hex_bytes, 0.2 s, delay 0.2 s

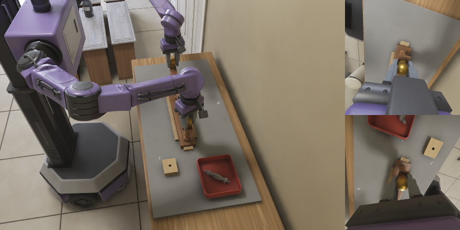R 57 847 710, 0 100 0, -79 0 -62, 28. L -1 847 1055, 0 100 0, 97 0 25, 28. Base. Camera 988, 0 75 66, 100 0 0

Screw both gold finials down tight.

8007FF8007F37FAD62FFF800801800812801D4BFF6800800800
